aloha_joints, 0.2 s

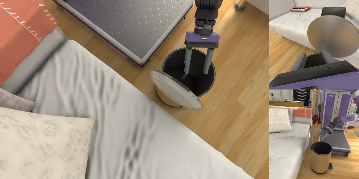R joints 104 -47 -35 122 2 -35 139, 615 -232 501, 45 -63 -63, -78 -62 6, 64. Torso joints 213. Camera 584 -560 1306, -13 15 -98, 78 62 -1
[1.818, -0.825, -0.612, 2.129, 0.037, -0.617, 2.434, 0.58, 0.213]

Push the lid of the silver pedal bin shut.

[1.852, -0.815, -0.680, 2.258, -0.051, -0.787, 2.397, 0.58, 0.213]
